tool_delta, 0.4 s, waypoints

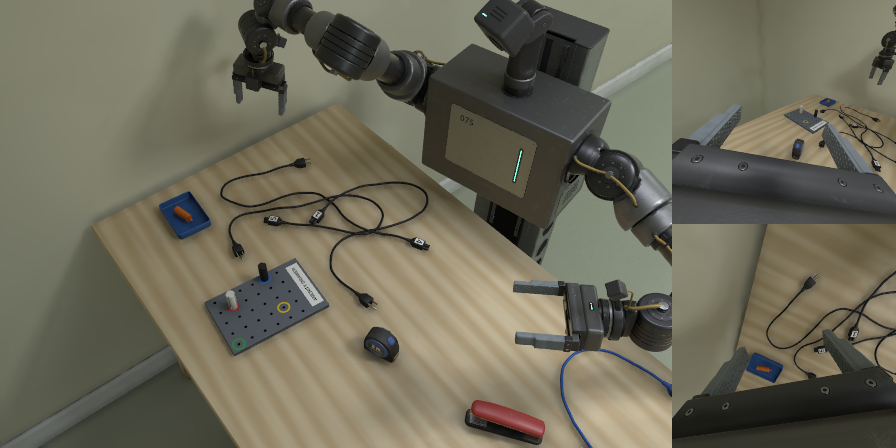R -218 969 1255, -10 99 9, 94 12 -31, 100. L 278 911 602, -98 7 17, 18 18 97, 110. Base. Camera 2003, -3 75 66, 100 4 0

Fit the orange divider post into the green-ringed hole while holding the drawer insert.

R445456538510505466484 L500500500 B500500500
